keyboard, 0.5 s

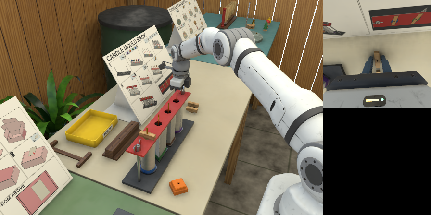R 83 669 1075, 1 100 -1, 41 1 91, 25. Base. Camera 686, 0 55 84, 100 -1 0

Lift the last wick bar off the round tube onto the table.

> a5 r79 s16 z5
